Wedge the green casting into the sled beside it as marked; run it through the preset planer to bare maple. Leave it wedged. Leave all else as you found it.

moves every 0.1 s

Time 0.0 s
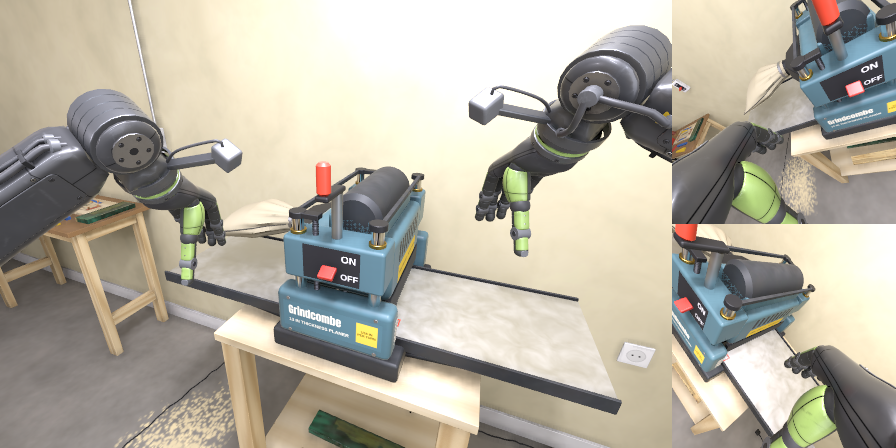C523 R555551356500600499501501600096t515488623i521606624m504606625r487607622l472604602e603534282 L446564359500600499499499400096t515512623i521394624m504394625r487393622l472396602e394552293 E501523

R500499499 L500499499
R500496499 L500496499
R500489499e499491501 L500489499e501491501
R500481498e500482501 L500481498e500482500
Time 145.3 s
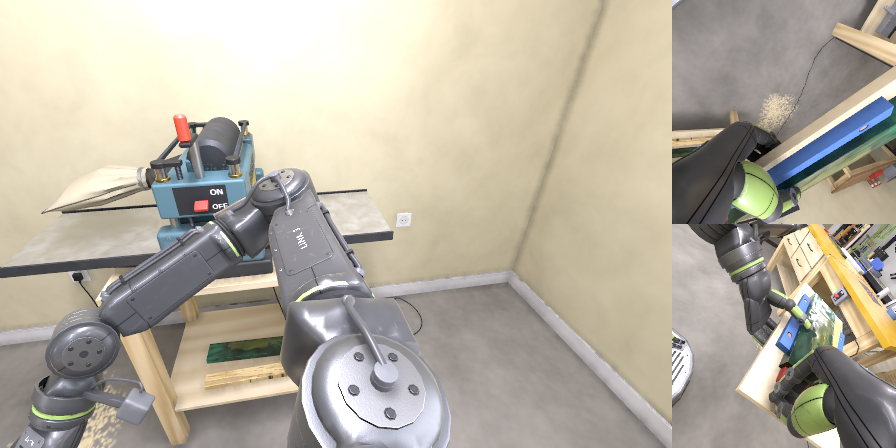C530 R416630289500600500457500410000t513543621i524548624m504550626r490541560l478540554e479558357 L402631256410488542511401496030t515473624i522428626m504427626r487427622l472429609e415604174 E420530

B487499502
B491499501
hold
hold
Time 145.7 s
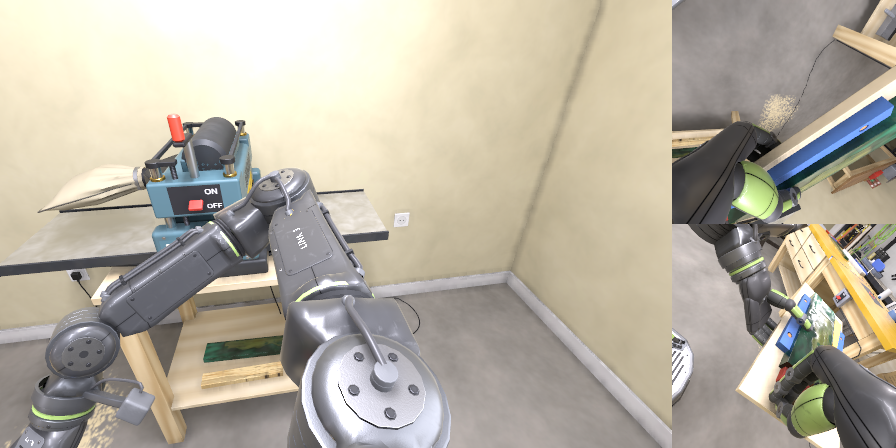C530 R416630289500600500457500410000t513543621i524548624m504550626r490541560l478540554e479558357 L402631256410488542511401496030t515473624i522428626m504427626r487427622l472429609e415604174 E420530

hold
hold
hold
hold
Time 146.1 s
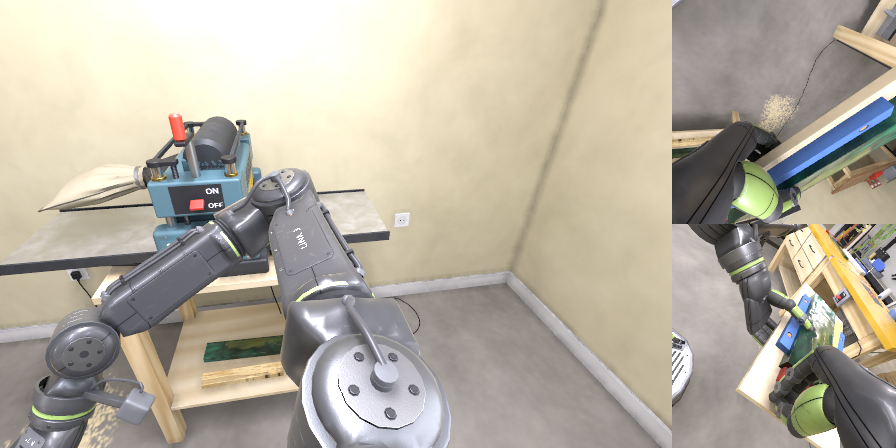C530 R417630289500600500457500410000t513543621i524548624m504550626r490541560l478540554e480558357 L403631256410488542511401496030t515473624i522428626m504427626r487427622l472429609e416604174 E420530

Rt499498501
hold
hold
R501499499500500500500 L501499499500500500500
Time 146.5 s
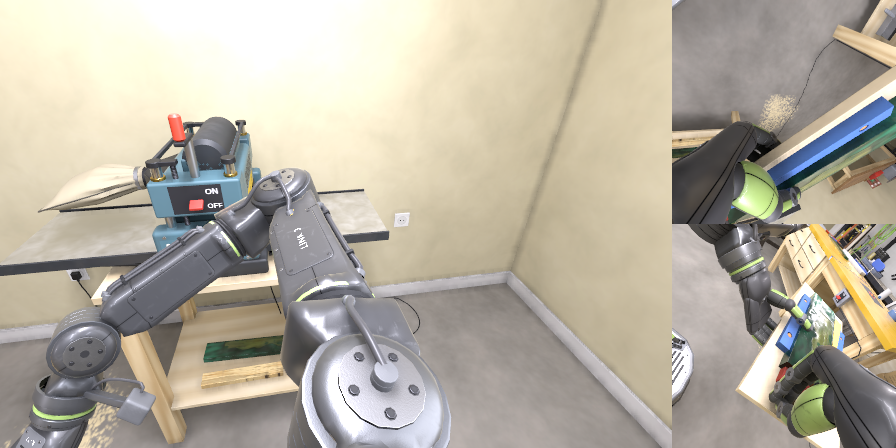C530 R417630289500600500457500410000t513543621i524548624m504550626r490541560l478540554e480558357 L402631256410488542511401496030t515473624i522428626m504427626r487427622l472429609e416604174 E420530

hold
hold
Lt503469487i499526493l500502500 B500499500
B499498499
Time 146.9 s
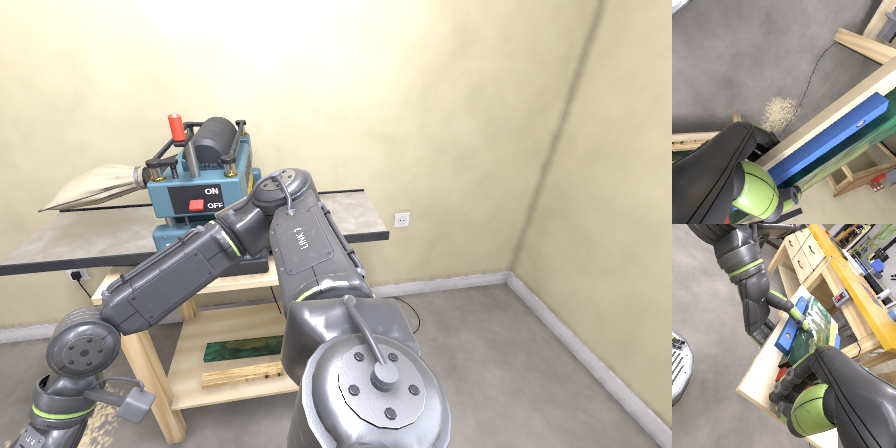C530 R417630289500600500457500410000t513543621i524548625m504550626r490541560l478540554e480558357 L403632256410490542510401497030t517472624i522427626m504427626r487427622l472430609e416604174 E420530

B499497499
R502500499 Lt502469487 B499497499
Ll501502500 B499496499
B499496499
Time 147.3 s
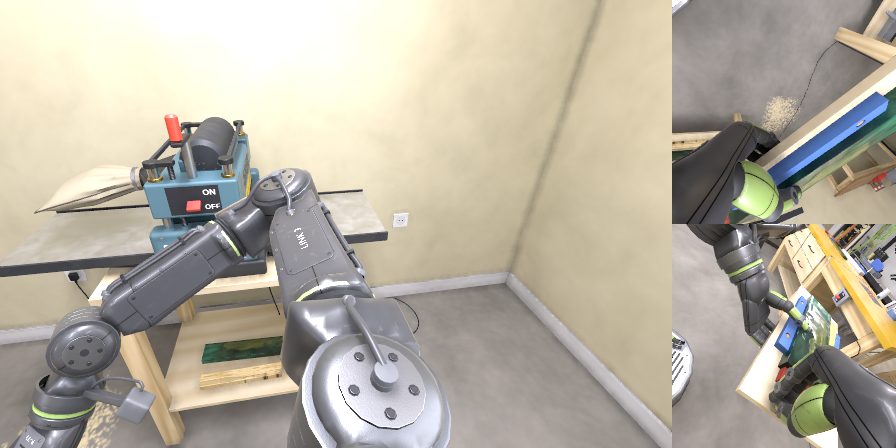C530 R417630289500600500457500410000t513543621i524548624m504550626r490541560l478540554e480558357 L403632256410490542510401497030t517472624i522427626m504427626r487427622l472430609e416604174 E420530

B499495499
B499495499
B498494498
B498494498
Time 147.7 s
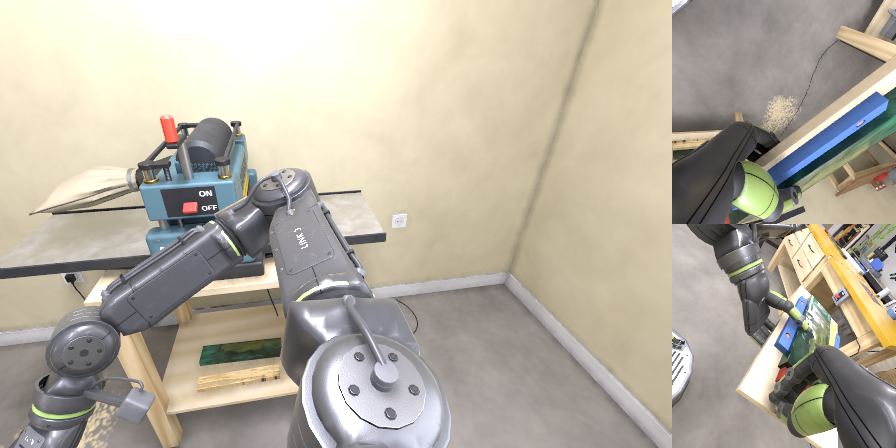C530 R417630289500600500457500410000t513543621i524548624m504550626r490541560l478540554e480558357 L403632256410490542510401497030t517472624i522427626m504427626r487427622l473431609e416604174 E420530

B498493498
Lt501469487 B498492498
B497492498
Ll500502500 B497492498
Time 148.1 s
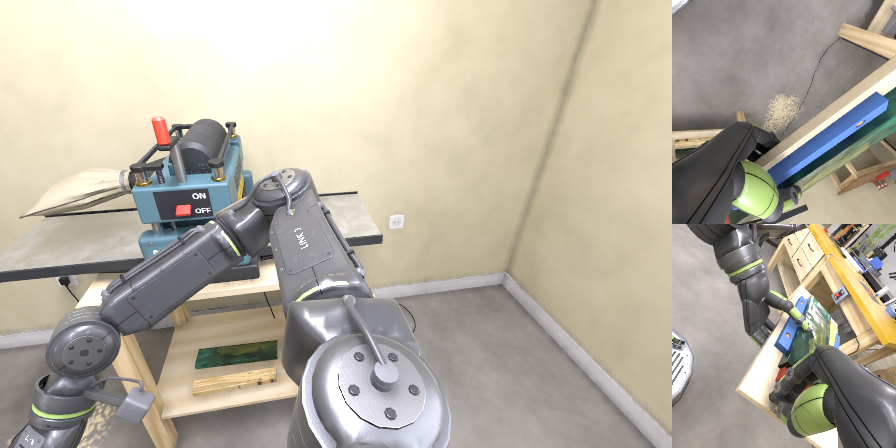C530 R417630289500600500457500410000t513543621i524548624m504550626r490541560l478540554e480558357 L403632256410490542510401497030t517472624i522427626m504427626r487427622l473431609e416604174 E420530

B497491498
Lm501515496 B498491498
Lr501505499 B498491497
B497491497
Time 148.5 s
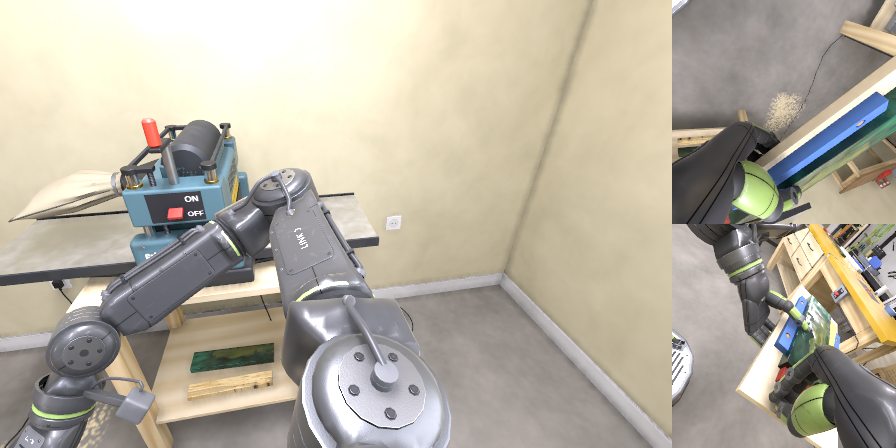C530 R417630289500600500457500410000t513543621i524548624m504550626r490541560l478540554e480558357 L403632256410490542510401497030t517472624i522427626m504427626r487427622l473431610e416604174 E420530

Li498526492 B497490497
B497490498
Li499526492 B497489497
B497489497
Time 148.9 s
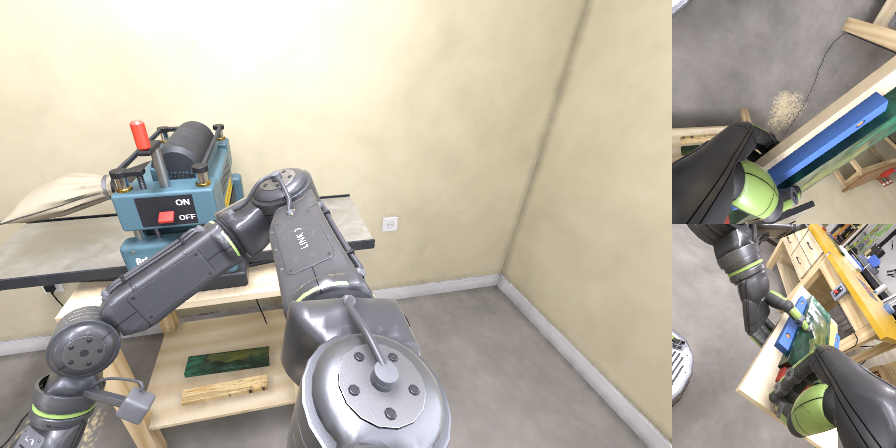C530 R417630289500600500457500410000t513543621i524548624m504550626r490541560l478540554e480558357 L403632256410490542510401497030t516472624i521427626m504427626r488427622l473431610e416604174 E420530

Ll501503499 B497489497
Lt501469487 B497490498
B496490497
Ll500501500 B496490497
